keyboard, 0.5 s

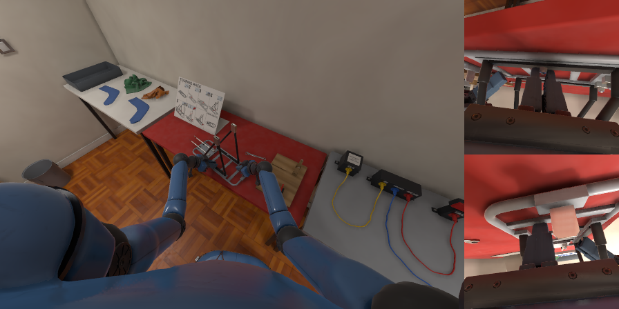R 40 780 513, -52 71 48, -68 0 -73, 0. L -108 770 535, 66 67 35, -47 0 88, 9. Base. Camera 805, 0 78 62, 100 0 0

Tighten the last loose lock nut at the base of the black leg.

L> r1 w1 e3 z15
